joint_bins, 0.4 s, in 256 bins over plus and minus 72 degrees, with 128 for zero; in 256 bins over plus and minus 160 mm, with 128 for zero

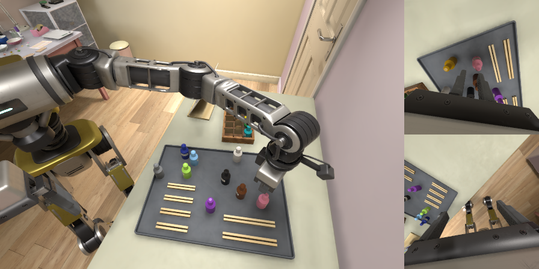R joints 115 11 -90 86 114 -96 76, 403 16 267, 0 0 -100, 0 -100 0, 110. L joints 80 48 -68 53 -104 98 13, 543 441 100, -2 -1 -100, 19 -98 0, 26. Torso joints 376. Base. Camera 623 184 560, -54 38 -75, 62 79 -4

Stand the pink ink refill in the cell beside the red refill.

128 128 128 128 128 128 128 255 130 122 128 122 126 128 138 61 128 128 128 128
